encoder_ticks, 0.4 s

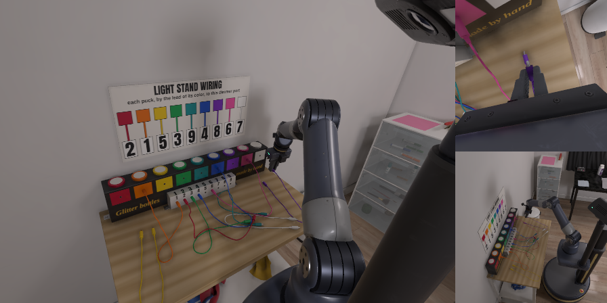R joints 34 54 61 7 54 -32, 581 -323 109, 21 -2 -98, -10 -100 0, 11. Torso joints 445. Base. Camera -84 386 712, 73 -49 -49, -53 -85 5
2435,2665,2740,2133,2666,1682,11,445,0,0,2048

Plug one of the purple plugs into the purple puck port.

2326,2598,2805,2117,2667,1755,0,445,0,0,2048
